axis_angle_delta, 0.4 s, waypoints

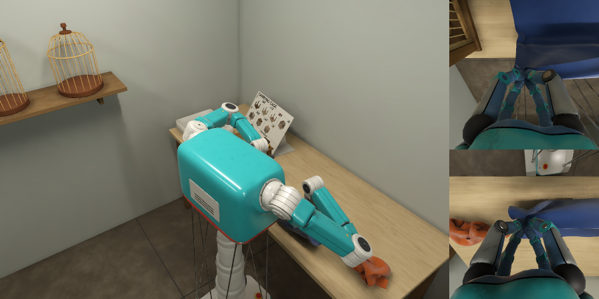R 254 -238 193, 0 -1 -100, 78 63 -1, 6, tips 0 -9 123, 8 0 123, 0 11 123, -6 0 123. L 281 105 197, 0 0 -100, 62 -79 0, 2, tips 0 10 122, 6 0 123, 0 -6 123, -10 0 123. Base. Camera -672 -813 1353, 51 63 -59, 77 -64 -2

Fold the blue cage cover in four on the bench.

right position: 2.8 0.2 -1.3; gripper: 0.0; thumb: 0.0 2.3 -1.7; index: -2.9 0.0 -2.4; middle: 0.0 -3.3 -2.6; ring: 2.9 0.0 -2.5
left position: 2.8 0.0 -1.4; gripper: 0.0; thumb: 0.0 -2.0 -1.4; index: -2.9 0.0 -2.4; middle: 0.0 3.0 -2.6; ring: 3.1 0.0 -2.4
base: 0.0 0.0 0.0
